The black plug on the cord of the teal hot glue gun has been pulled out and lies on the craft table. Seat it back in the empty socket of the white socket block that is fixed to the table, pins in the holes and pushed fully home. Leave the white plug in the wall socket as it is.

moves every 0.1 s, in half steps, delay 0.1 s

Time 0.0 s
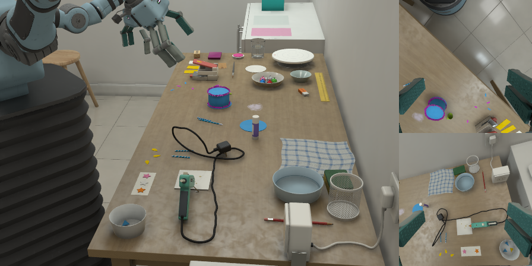C528 R488591525559580506478523405120e433536466 L438640679500600500438500579120e393601643

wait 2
R505500502502498499500
R514498507506494498500
R524498512507492495500
R533498517510488494500
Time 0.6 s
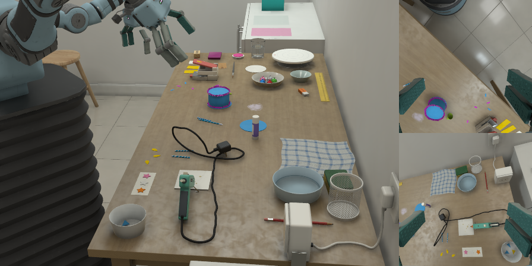C528 R491590527560579511482526405120e436540464 L438640679500600500438500579120e393601644

R541498520513486490500
R549496523514484488500
R556500526516486487500
R562504528518486486500
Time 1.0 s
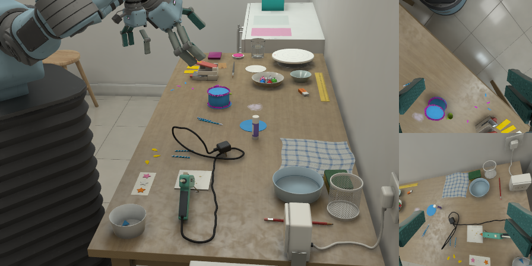C528 R501590531563573525494536407120e444554461 L438640679500600500438500579120e393601644

R567510531520486485500
R570516533519488483500e554644514
R569526536519492483500e553650534
R568536543518494486500e546646552
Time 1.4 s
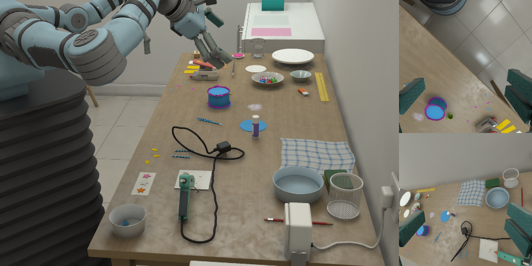C528 R515594537567563540507548413120e454581464 L438640679500600500438500579120e393601644

R563550552515496489500
R554560562514496492500
R543570573511496495500
R532576582507496497500
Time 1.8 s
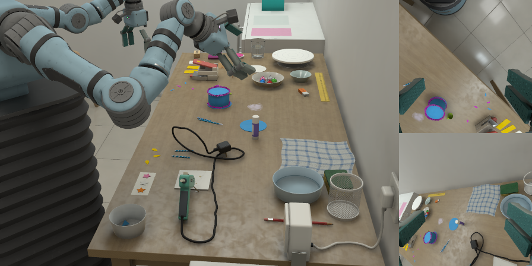C528 R527606549567555549513556418120e461609480 L438640679500600500438500579120e393601643

R518578594504496500500
R502578603502494504500
R489578609496492506500
R484590596482492510500
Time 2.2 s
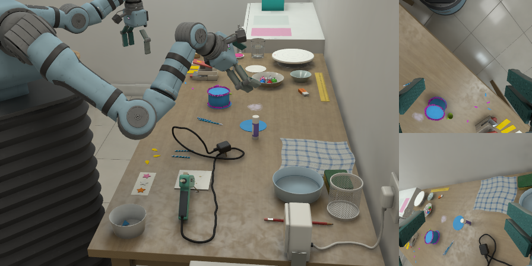C528 R529622569563557553516557419120e459627507 L439640679500600501438500579120e393601643

R481616575462488518500
R470628554445480525500
R453618543442474528500
R441594540449470528500
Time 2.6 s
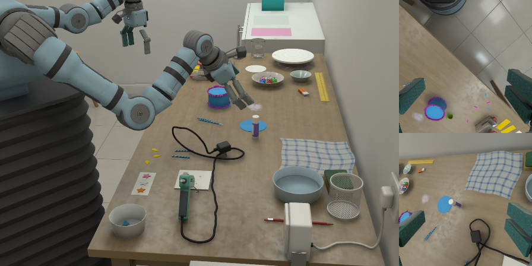C528 R524647582547580537520532407120e455631531 L439640679500600500438500579120e393601643

R437572537459470526500
R444546528469474519500
R458528520478482514500
R476514510488490507500
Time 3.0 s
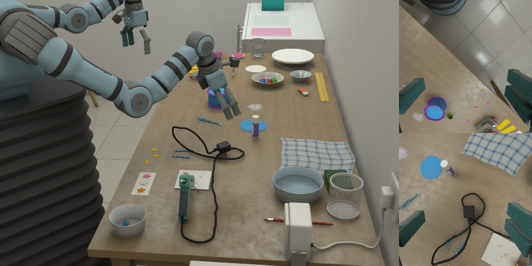C528 R513658589529593523534513407120e452629543 L438640679500600500438500579120e393601643

R491506504495496504500
hold
hold
hold
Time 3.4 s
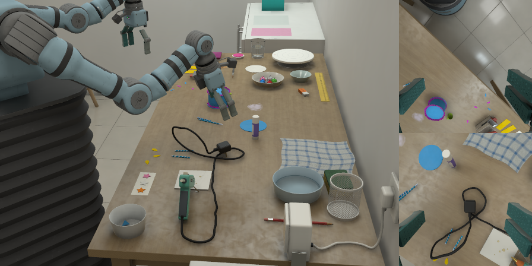C528 R511659589526594522536511407120e451628544 L438640679500600500438500579120e393601643

R500504500e502506499 L500506500e500506500
R500518500e502520499 L500518500e500520500
R500536500e499538498 L500536500e500538500
R500550500e499548498 L500550500e500550500
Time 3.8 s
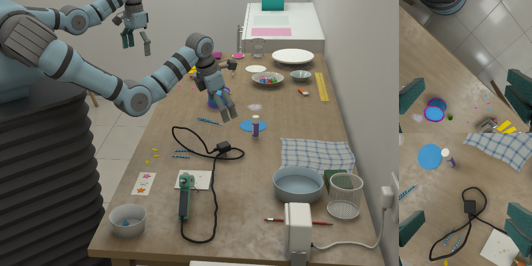C528 R511663589526594522536511407120e451632544 L438644679500600500438500579120e393605643

R500558500e498552496 L500558500e497554499
R500552500e498548496 L500552500e499550498
R500546500e499546498 L500546500e500546500
R500540500e502544499 L500540500e500542500
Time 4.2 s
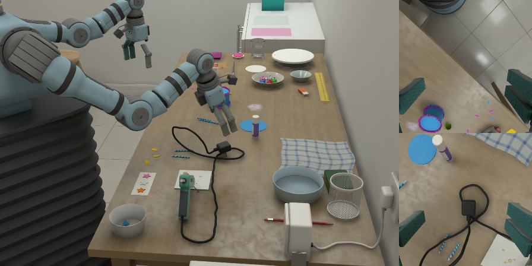C528 R512674589526594522536511407120e451642544 L438656679500600500438500579120e393615643

R499534498e503542501 L500532500e501540502
R499520498e503530501 L500520500e501530502
hold
R500498500
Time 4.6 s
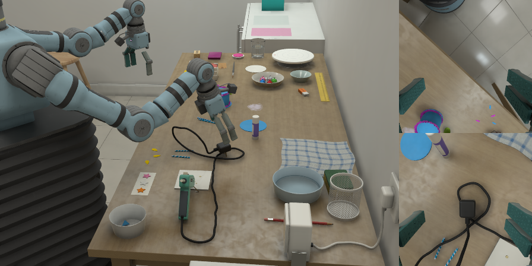C528 R512678589526594522536511407120e452649544 L439660679500600500438500579120e393621644

L497500499
hold
R500502500500500500460
R501506502497500503460
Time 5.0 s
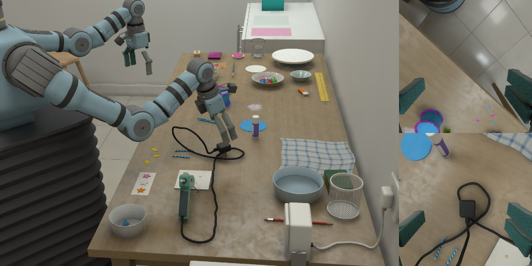C528 R512678589527594522536511407119e452648544 L438660679500600500438500579120e393621644

R501512502493498509460
R503522501488498518460
R503534503484498524464
R503540503484498524500
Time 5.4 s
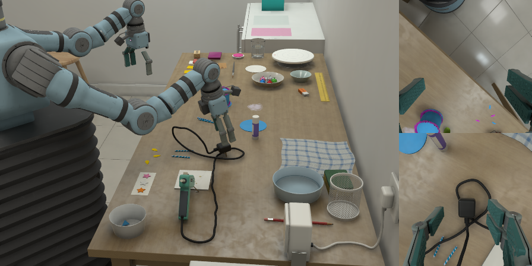C528 R512683589515598514536508407055e456641548 L438660679500600500438500579120e393621644

R502540504486498519500
R501532502492500512500
R499524503496500506500
R501516502
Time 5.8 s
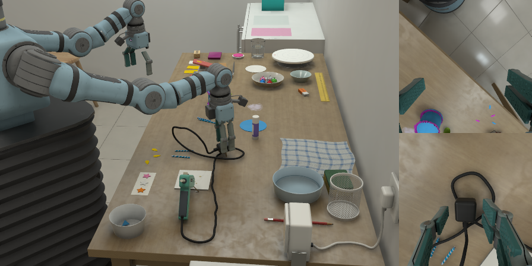C528 R512690590504600508535506407056e460631552 L438660679500600500438500579120e393621644

R501512502500500500500
hold
R500502500
R500502500500500500460
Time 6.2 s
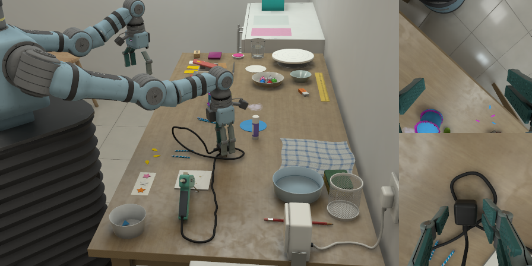C528 R512692590504600507535506407056e460630553 L438660679500600500438500579120e393621644

R500500500500500500460
R500498500500500500460
R500500500500500500460
hold
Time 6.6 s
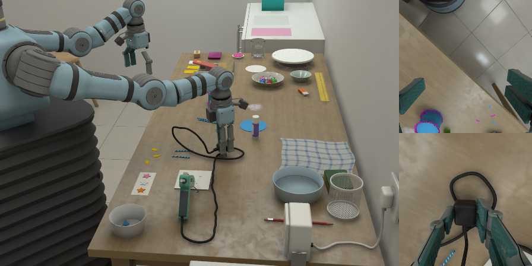C528 R513692590504600507535506407036e460629553 L438660679500600500438500579120e393621644

hold
R504490498502504499500
R509476496506510498500
R512462493507516497500
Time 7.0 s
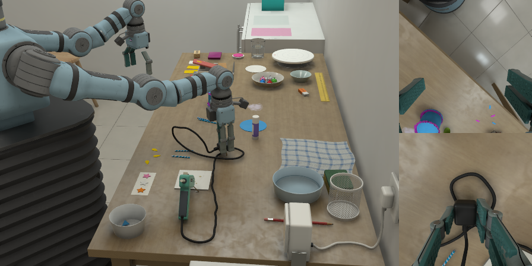C528 R513690590505599509533507406035e460631552 L438660679500600500438500579120e393621644

R515448489511518495500
R518432482514524492500
R519418473519528488500
R521412457522532480500
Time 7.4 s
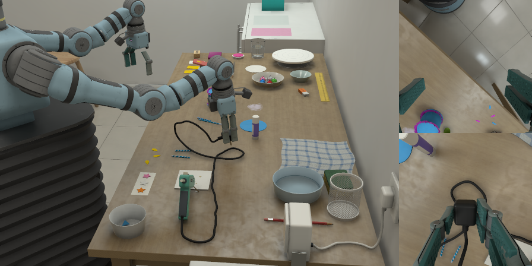C528 R517676586514597518517515403035e460637546 L438660679500600500438500579120e393621644

R524412442523534471500
R523422425522534465500
R523436410520534459500
R524454397515534457500
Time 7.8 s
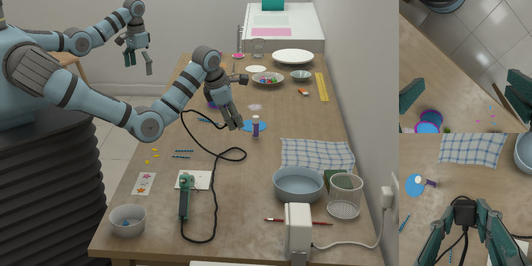C528 R521660572543587526500529404035e459647529 L438660679500600500438500579120e393621644

R524468390507534456500
R521482383501530456500
R517492380496526458500
R514500379488522462500
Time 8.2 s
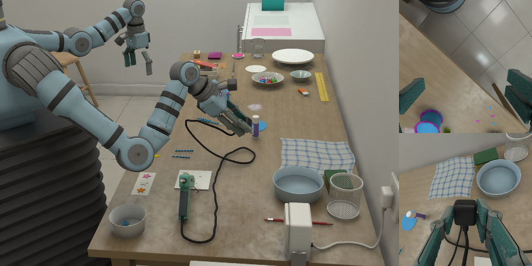C528 R525656549571568516490533406035e453653503 L438660679500600500438500579120e393621644

R512504378481520465500
R510510379474516468500
R510514379468512470500
R508518380462506470500
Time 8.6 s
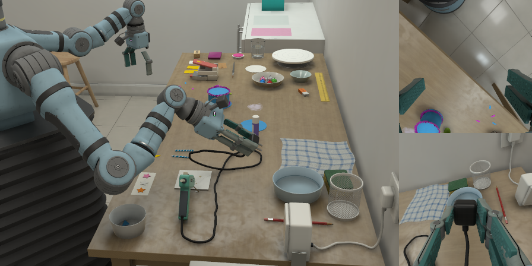C528 R527658524586551498486520403035e446646477 L438660679500600500438500579120e393621644

R508520380458502472500
R507526382454498472500
R505530387452494473500
R499542394458488472500
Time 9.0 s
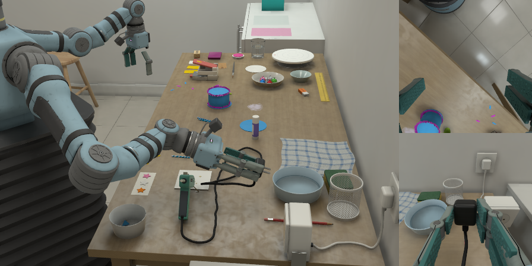C528 R528663501595530488490492401035e441629460 L438660679500600500438500579120e393621644

R492554404470484474500
R488566418491488478500
R486570436510494483500
R493566457521502487500
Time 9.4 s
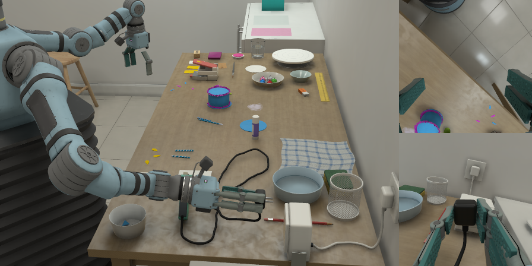C528 R527675484599512495497485401035e431633457 L438660679500600500438500579120e393621644

R501560476521506493500
R510546487518506497500
R512532493514506498500
R511520495
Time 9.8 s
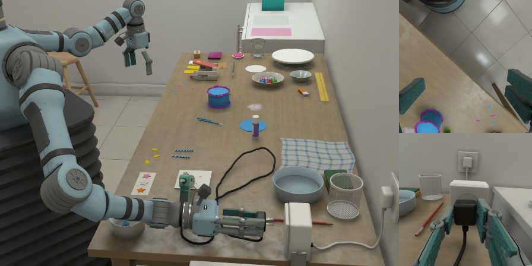C528 R528685481599508493494498400035e426646463 L438660679500600500438500579120e393621644

R507512497504504500500
R504506498
R500502500
hold
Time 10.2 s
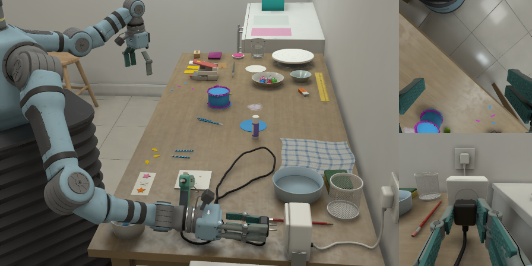C528 R529687480599509492492500400035e426648465 L438660679500600500438500579120e393621644

hold
R502498499499500498500
R506498498498500496500
R510498498
R510500498500500496500
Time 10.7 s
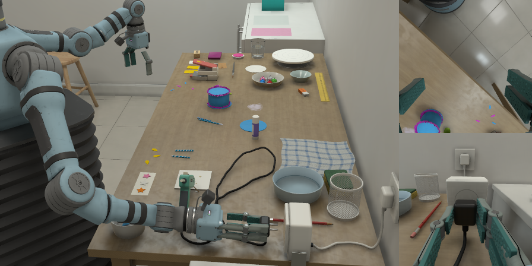C528 R530687480599507492492499400035e427649466 L438660679500600500438500579120e393621644

R510498498
R508498499
R508498499
R510500498499500498500
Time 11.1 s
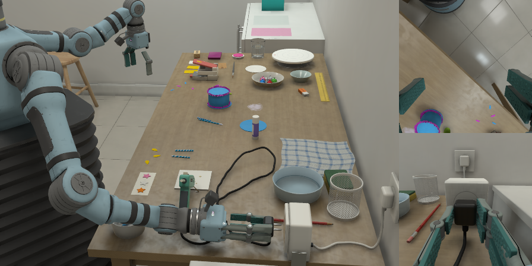C528 R532687480600506492492500400035e428650468 L438660679500600500438500579120e393621644

R510500498
R510500498
R513498499
R513498499500502500500
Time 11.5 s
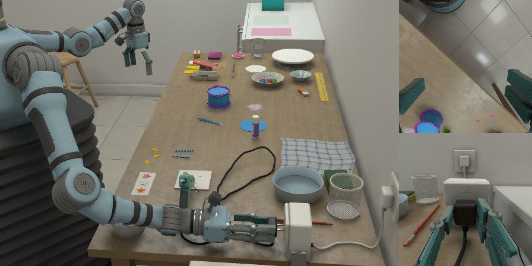C528 R535687479600506492492500400035e429651469 L438660679500600500438500579120e393621644

R513498499
R514498498499504498500
R516498498
R516498498500504500500
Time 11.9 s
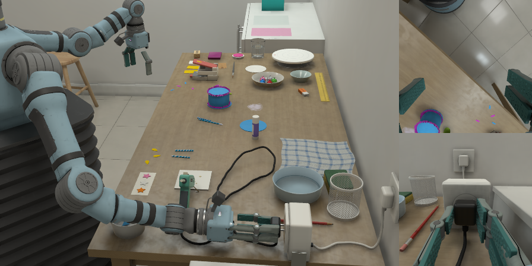C528 R536687479599505490490500400035e430652471 L438660679500600500438500579120e393621644

R518498497
R522498495499502498500
R522498495
R524498496
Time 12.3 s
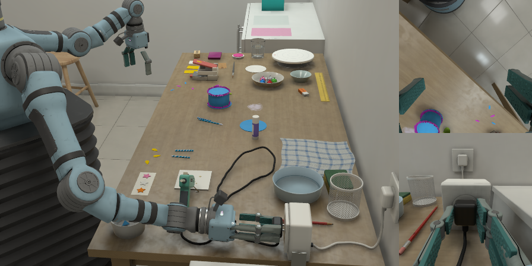C528 R537687479599506490490500401035e431652472 L438660679501600500438500579120e393621644

R526498496 L506502498
R526498496
R526498496
R528498495
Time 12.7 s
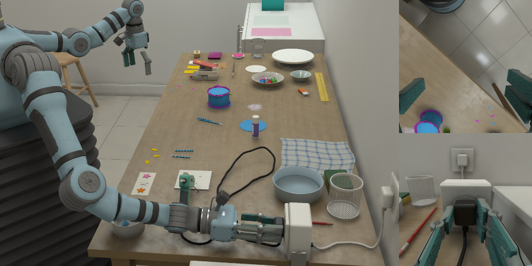C528 R538687479599506489489500401035e432652473 L437660679501600500438500579120e393621643

R506506498500500500500
hold
R504506500
hold
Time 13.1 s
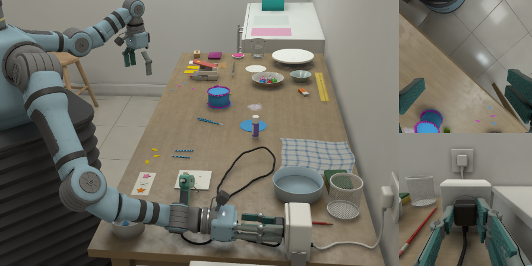C528 R538687479599506489489500401035e432652472 L438660679500600500438500579120e393621644

hold
hold
R500506500
R496506502
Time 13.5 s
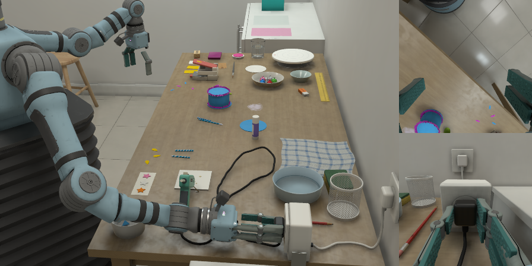C528 R538687479599506489489500401035e432652472 L438660679500600500438500579120e393621643

hold
hold
hold
R498504501501500502530
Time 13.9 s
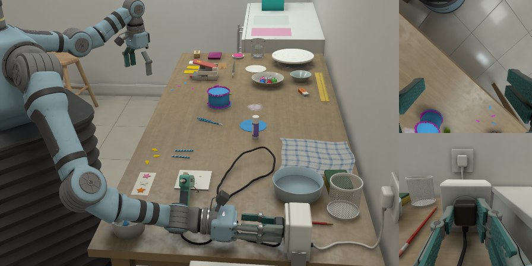C528 R538687479599505489489500401035e431652472 L438660679500600500438500579120e393621643

hold
hold
hold
R492496501
